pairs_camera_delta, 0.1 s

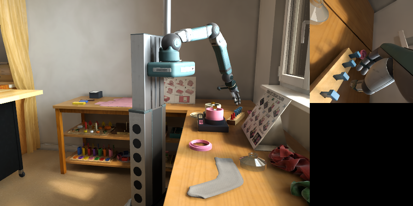R 618 1 1816, 28 96 1, 53 -16 83, 26, tips 15 27 124, 21 67 126, 4 67 125. Base. Camera 1224, -1 -98 -19

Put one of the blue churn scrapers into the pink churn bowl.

position x=-3 y=+7 z=+11 rotation rx=+0.0 ry=-0.9 rz=-0.3 grip=-1 thumb thumb_x=-1 thumb_y=+0 thumb_z=+0 index index_x=+0 index_y=+0 index_z=+0 middle middle_x=+0 middle_y=+0 middle_z=+0 | base forward=+0 left=+0 turn_left=+0.0
